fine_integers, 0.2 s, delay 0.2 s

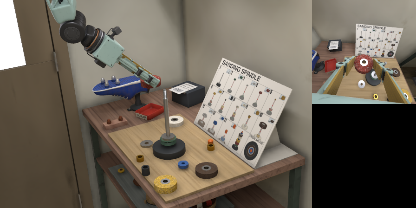R 821 380 283, 73 -6 -68, -9 -100 -1, 74. Camera 225 -1036 858, 36 84 -41, 90 -43 -8
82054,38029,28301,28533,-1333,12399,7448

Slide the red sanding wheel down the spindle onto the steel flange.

82661,29961,31245,28217,-1905,12271,6912
